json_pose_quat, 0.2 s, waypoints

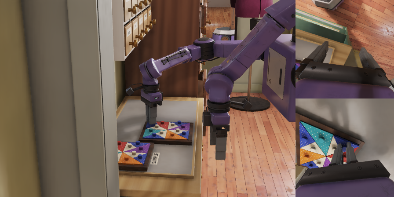R 580 -130 54, 0 -1 -100, 43 -90 1, 15. L 390 310 124, 0 0 -100, 0 100 0, 94. Base. Camera 612 1492 666, -1 -95 -31, -100 2 -2
{"right": {"position": [0.580, -0.130, 0.054], "rotation": [0.004, 0.975, 0.222, -0.002], "gripper": 0.015}, "left": {"position": [0.390, 0.310, 0.124], "rotation": [0.000, 0.000, 1.000, 0.000], "gripper": 0.094}, "base": [0.000, 0.000, 0.000]}

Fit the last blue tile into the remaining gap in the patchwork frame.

{"right": {"position": [0.580, -0.131, 0.047], "gripper": 0.013}}
